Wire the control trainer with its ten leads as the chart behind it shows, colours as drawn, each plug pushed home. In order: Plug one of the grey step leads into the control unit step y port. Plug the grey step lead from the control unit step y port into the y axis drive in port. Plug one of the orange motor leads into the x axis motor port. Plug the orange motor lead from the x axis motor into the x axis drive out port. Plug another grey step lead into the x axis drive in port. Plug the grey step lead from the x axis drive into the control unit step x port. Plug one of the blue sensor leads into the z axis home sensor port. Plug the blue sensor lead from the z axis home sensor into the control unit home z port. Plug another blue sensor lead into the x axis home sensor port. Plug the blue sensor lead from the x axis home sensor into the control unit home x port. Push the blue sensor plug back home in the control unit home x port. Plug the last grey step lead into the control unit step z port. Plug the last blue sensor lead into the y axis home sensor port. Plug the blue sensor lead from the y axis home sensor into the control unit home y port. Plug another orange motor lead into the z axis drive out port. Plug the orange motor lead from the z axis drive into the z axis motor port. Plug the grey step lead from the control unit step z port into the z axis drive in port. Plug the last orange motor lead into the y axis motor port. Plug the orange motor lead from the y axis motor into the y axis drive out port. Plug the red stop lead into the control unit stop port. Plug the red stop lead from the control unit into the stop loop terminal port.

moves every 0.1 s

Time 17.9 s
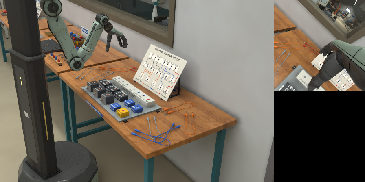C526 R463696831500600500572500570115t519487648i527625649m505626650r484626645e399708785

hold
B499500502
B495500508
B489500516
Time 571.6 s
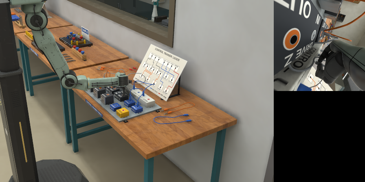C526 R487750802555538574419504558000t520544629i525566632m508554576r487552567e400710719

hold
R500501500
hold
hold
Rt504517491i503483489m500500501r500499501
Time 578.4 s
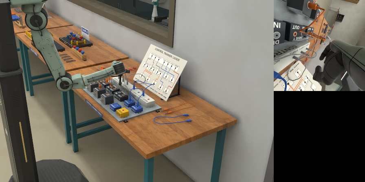C526 R481724793556538574419504559013t522534629i523579630m508552589r487548580e393712716

R494486493
R497494497
R499498499
R500499499
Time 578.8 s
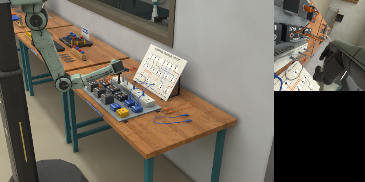C526 R480722792555538574419504559013t522534629i523579630m508552589r487548580e392713715

hold
R500500500
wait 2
R500497500
R500493500
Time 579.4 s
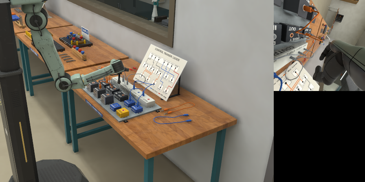C526 R480721792555538574419504558013t522534629i523579630m508552589r487548580e392713715

R500487500
R500481500
R500475500
R500471500
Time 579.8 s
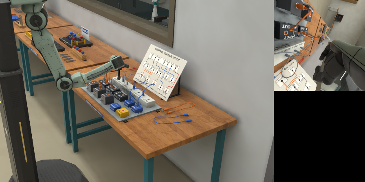C526 R480713792556538574419504559013t522534629i523579630m508552589r487548580e394712715

R500472500
R500476501
R500484501
R500490500
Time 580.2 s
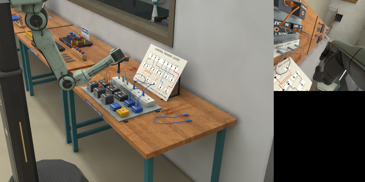C526 R480703792555538574419504559013t522534629i523579630m508552589r487548580e398711716

R500495500
hold
hold
B501500500
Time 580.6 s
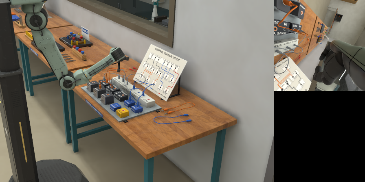C526 R480702792555538574419504558013t522534629i523579630m508552589r487548580e398711716

B507500500
B519500500
B533500500
B543500500
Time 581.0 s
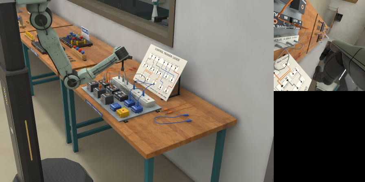C526 R488701797556537574419504559013t522534629i523579630m508552589r487548580e405711720

B549500500
B552500500
B549500500
B543500500
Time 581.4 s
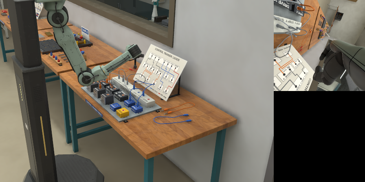C526 R507702809555538574419504558013t522534629i523579630m508552589r487548580e423711732

B533500500
R499499499 B520500500
hold
hold
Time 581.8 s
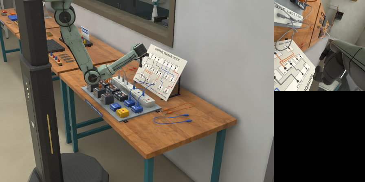C526 R513702813555538574419504558013t522534629i523579630m508552589r487548580e432711737

hold
hold
hold
R502499498500501500500
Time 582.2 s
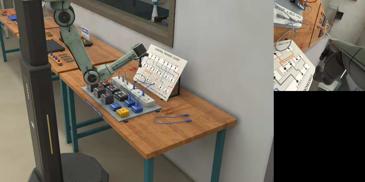C526 R513702813555538574419504559013t522534629i523579630m508552589r487548580e431711737

R502496494500503500500
R503495491499505502500
R505495489498508504500
R508495487498511506500
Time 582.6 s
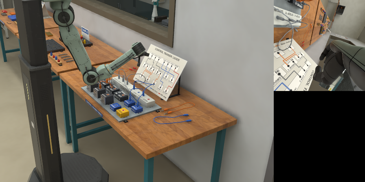C526 R515700809560541569424503565013t522534629i523579630m508552589r487548580e431711736

R509495484498513507500
R509496483498515509500
R509498484499515510500
R509499484499515510500
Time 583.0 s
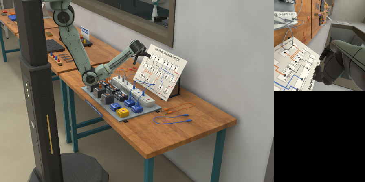C526 R519699801567551554439495579013t522534629i523579630m508552589r487548580e430711735

R509499483499516509500
R509498483500516509500
R509499483501515509500
R510499483502515509500
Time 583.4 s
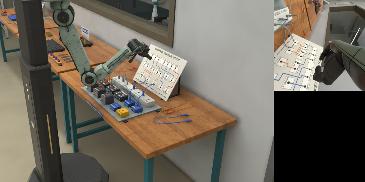C526 R524699792569562536464487592013t522534629i523579630m508552589r487548580e429712734

R510500484502515509500
R509500483502516509500
R509500483503516509500
R509500483504515509500
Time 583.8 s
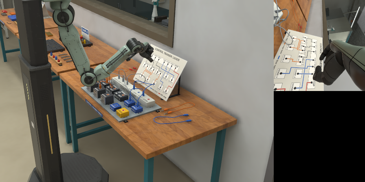C526 R528699784567571523489479597013t522534629i523579630m508552589r487548580e428712733

R509500483504515508500
R509500483504516508500
R509501483504516508500
R509501483505515507500
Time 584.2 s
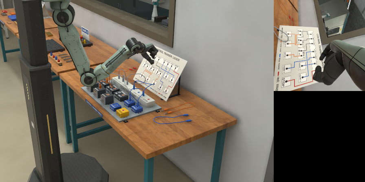C526 R532700776561578513515473595013t522534629i523579630m508552589r487548580e428712732

R509501483505515507500
R510502483505516507500
R510502482506516507500
R509502482506516507500
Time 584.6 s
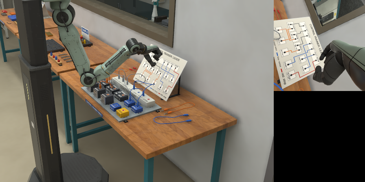C526 R537701768554584506540468586013t522534629i523579630m508552589r487548580e428712732

R509502483506516506500
R509502483506515505500
R508503482507515505500
R509502482507516505500
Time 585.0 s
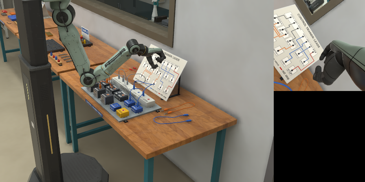C526 R540702760547588504562464570013t522534629i523579630m508552589r487548580e428712731

R509503482507516505500
R509503482507515505500
R509503482507515504500
R509503482508516504500
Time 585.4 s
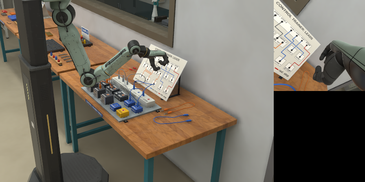C526 R544704752541591504579463549013t522534629i523579630m508552589r487548580e429712730

R509504482508516504500
R509504482508516503500
R509504482508516502500
R509505482508516502500
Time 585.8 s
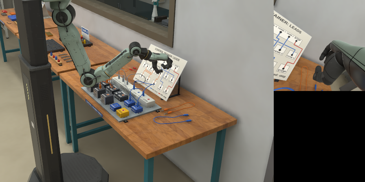C526 R548706744537593506590463523013t522534629i523579630m508552589r487548580e429712729

R509505482508516502500
R509505481508516502500
R509506481508516502500
R509507481508516501500
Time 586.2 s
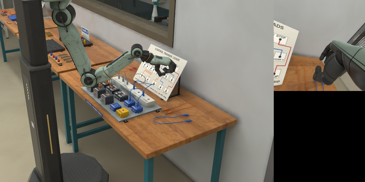C526 R552708736536593510593465495013t522534629i523579630m508552589r487548580e430711729

R509507481508516500500
R509507481508516500500
R509507481508516500500
R509508481508516500500
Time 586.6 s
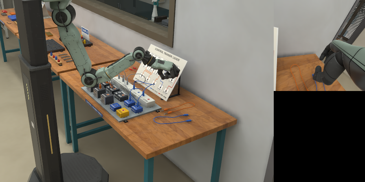C526 R557712727538592513589468468013t522534629i523579630m508552589r487548580e431711728

R509509480508516499500
R510509480508516498500
R510509480507516498500
R510511480507516498500
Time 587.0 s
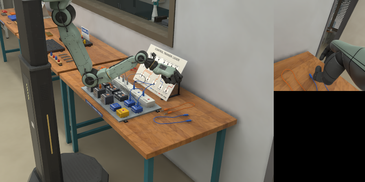C526 R561716718543589515578472444013t522534629i523579630m508552589r487548580e433711728

R510512480507516498500
R510514479507516498500
R510515479507517497500
R510517479507517497500
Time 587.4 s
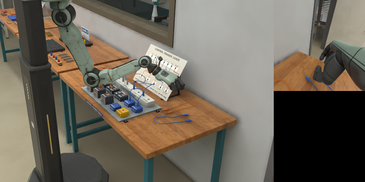C526 R566722709550586514560477423013t522534629i523579630m508552589r487548580e435710727

R510519480507516497500
R511522479506517497500
R510526479506517497500
R510531481505516498500
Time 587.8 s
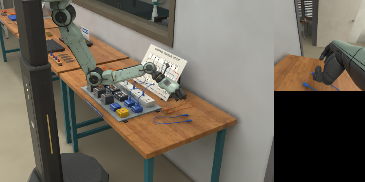C526 R572733700556582509538484409013t522534629i523579630m508552589r487548580e439708727

R509537482504515500500
R508540485504512502500
R506542489503509503500
R504537493501506504500
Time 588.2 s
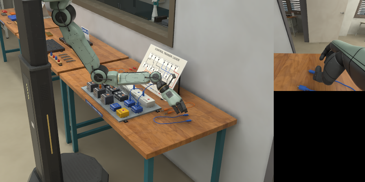C526 R575751693555584504523490403013t522534629i523579630m508552589r487548580e446704726

R502529496500503504500
R500519499500501503500
R499511500
R500505500500500501500
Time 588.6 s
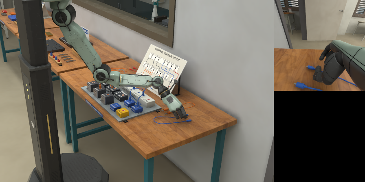C526 R575758693552585504522491403013t522534629i523579630m508552589r487548580e450702726

R500502500
hold
hold
hold
R502503501t500503500i500497500
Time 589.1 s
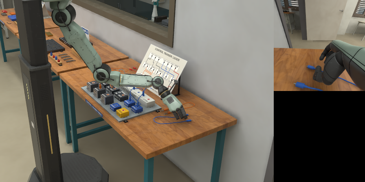C526 R575759692551586504522491403013t522534629i523579630m508552589r487548580e450702726

R505506501t500502499i500497499r500500499
R510510502500499500500t499500500i500499500
R513513503t500499500i500499500
R512514503t501504499i501495499m500500498r500500498
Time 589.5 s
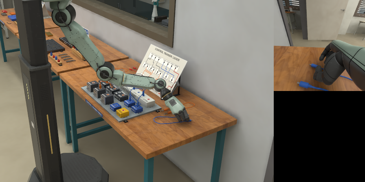C526 R580764694551586504522491403010t522535629i523577630m508552589r487548579e456699726

R509512502t500501500i500499500m500500501r500500501
R505511501t500501500i500499500m500500501r500500501
R502510501i500502501
R500507500
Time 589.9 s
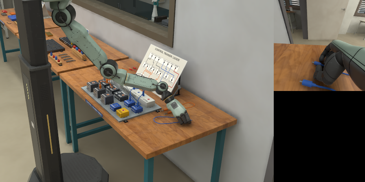C526 R582768694552586504522491403008t522537628i524576630m508552590r487548580e461695726

R500504500i500501500
R499503500
R499503500500499500500t499499501
hold
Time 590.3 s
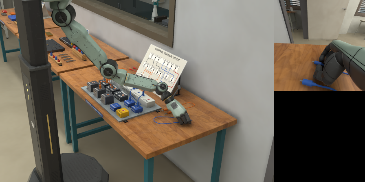C526 R582768694552585505523491403007t523538628i524576630m508552590r487548580e461695726

Rt499498502
Rt499500501i500499500
Rt499503501i500495500
hold
Rt499503501i500495500
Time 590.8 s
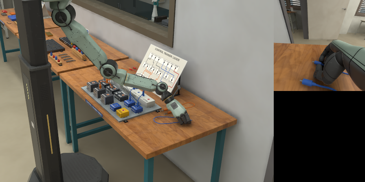C526 R582768694552585505523491403004t523540628i524573630m508552590r487548580e461695725

Ri501495500
Ri501495500
Rt499502500i501495500
Rt499499500i500499500
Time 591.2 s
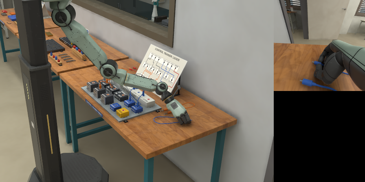C526 R582768694552585505523491403000t523541628i525568631m508552590r487548580e461695726

Rt499502499i500498498m500500497r500501497
Rm500499496r500500496
Rt499504499i500496498
Rm500500496r500500497
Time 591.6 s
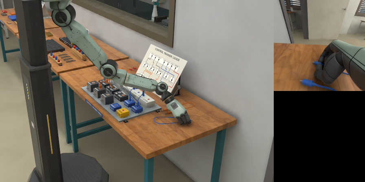C526 R582769694552585505523491403000t523541628i525567630m508552586r487548576e461695726

Rm500500496r500500497
Rm500500496r500500497
Rm500500496r500501497
R499502499t500504499r500501497
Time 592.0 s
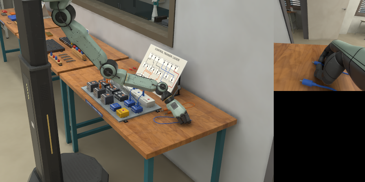C526 R582769694552585505523491403000t523541628i525567630m508552581r487549572e461695726

R499501499t500508497i501493496m500501498r500501498
R499499499t501511496i502490495m500501498r500501498
R499497499m500501498r500501498
R500494500t500507497i501493497m500501497r500501498
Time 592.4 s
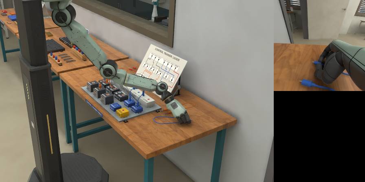C526 R582768694552586505523491403000t523542628i525567631m508553578r487550569e460695725

R500491500t500504498i501495498r500501498
R500489501
R500490500
R500491500
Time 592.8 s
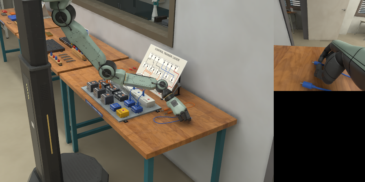C526 R582764694552585505523491403000t523542628i525567631m508554576r487551568e459697726

R500492500
R500494500
R500497500
hold
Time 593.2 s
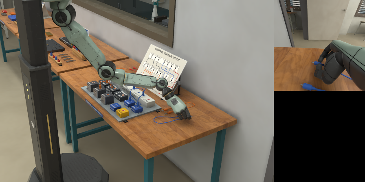C526 R582761694552586505523491403000t523542628i525567631m508554576r487551567e458697726

hold
hold
R500497500500500499500
R501493500500500498500
R501488501500500497500
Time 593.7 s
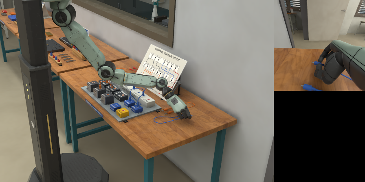C526 R582760694553585505523491403000t523542628i525567631m508554576r487551567e457698726

R502483501500500496500
R504477502499500495500
R505472504499499495500
R506466506499498495500
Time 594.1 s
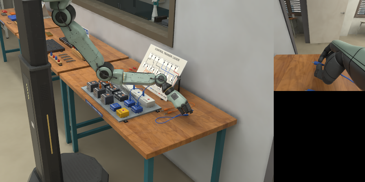C526 R584750695558581504523489403000t523542628i525567631m508554576r487551567e455700726

R508460507499498494500
R509456509500497495500
R509455511500496496500t501506498i501494497
R509454514499495497500t501505498i501495497
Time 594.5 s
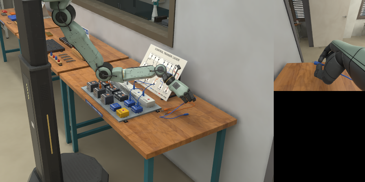C526 R587733698564577506526487404000t523542628i525567631m508554576r487551567e454700727

R509455517499494498500
R508455518499493499500
R507454518499493500500
R506454517499492501500
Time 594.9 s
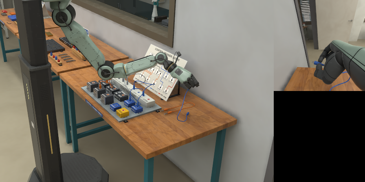C526 R591711707564576512535484408000t523542629i525567631m508554576r487551567e457698729

R504454517498491501500
R502453516498491501500t501506497i501494497
R501452514498491501500t501505498i501495498
R501452511498491500500t501506497i501494497
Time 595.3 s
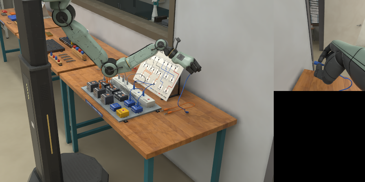C526 R592692714562577517546482413000t523542629i525567631m508554576r487551567e463694729

R500452509497491500500t501507497i501493496
R499451507497491500500t501506498i501494497
R499450506497491499500i501495497
R498453504497491499500t501505498
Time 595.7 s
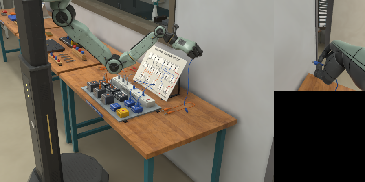C526 R592668718559577522558477422000t523542629i525567631m508554576r487551567e470687728

R498457503497492499500
R499462502497494498500
R499468501497495498500
R499474501498496499500
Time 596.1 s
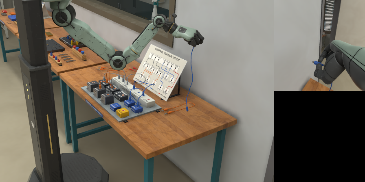C526 R591651719559577524565472430000t524542629i525567631m508554576r487551567e476681726

R499480501499498499500
R500486501499498499500
R500492501
R500496500
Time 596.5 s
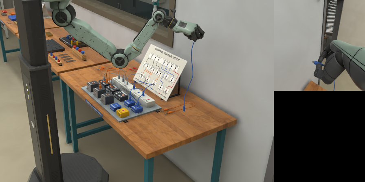C526 R591645720559577525567470432000t524542629i525567631m508554576r487551567e479678726

hold
hold
hold
hold
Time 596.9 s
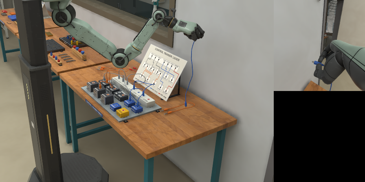C526 R591645720559577525567470432000t524542629i525567631m508554576r487551567e479678726

R500499500
hold
hold
hold
